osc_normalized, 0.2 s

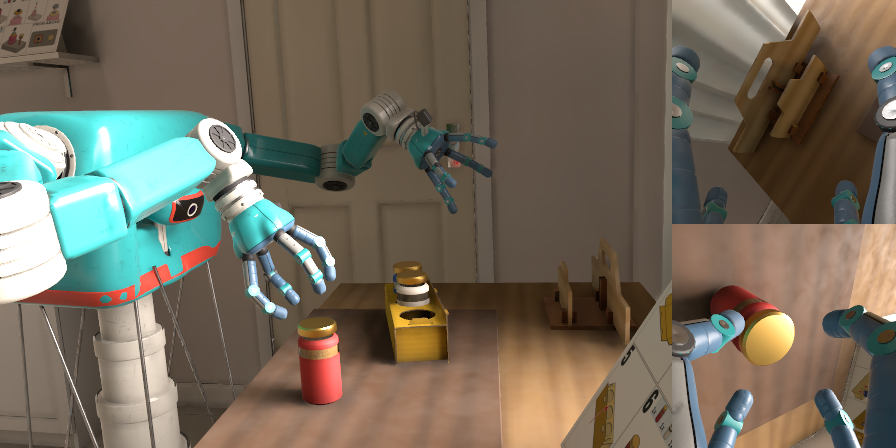R 425 -252 151, 54 1 -84, 62 -69 38, 69, tips 0 -42 123, 41 0 123, 0 41 123, -41 0 123. L 623 151 245, 74 -33 -58, -41 -91 -1, 126, tips 0 72 123, 72 0 123, 0 -73 123, -68 0 126. Base. Camera 659 -994 364, -24 96 -16, 97 23 -7

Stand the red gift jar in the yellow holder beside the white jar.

[-0.008, -0.029, -0.030, 0.000, 0.000, 0.000, -0.10, 0.000, 0.000, 0.000, 0.000, 0.000, 0.000, 0.000, 0.000, 0.000, 0.000, 0.000, 0.000, 0.000, 0.000, 0.000, 0.000, 0.000, 0.000, -0.99, 0.000, 0.000, 0.000, 0.000, 0.000, 0.000, 0.000, 0.000, 0.000, 0.000, 0.000, 0.000, 0.000, 0.000, 0.000]
